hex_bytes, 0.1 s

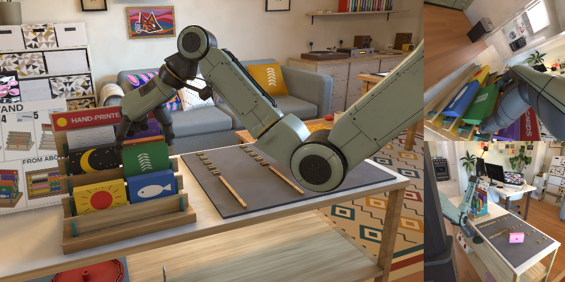R -170 274 732, -14 93 33, -93 0 -37, 70, tips 20 -4 149, 19 117 150, 8 54 76, -13 51 67. Base. Camera 469, -1 35 94, 100 4 0

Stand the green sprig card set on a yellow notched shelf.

80C7F6821800800800840800800800800800800800800800800800800800800800
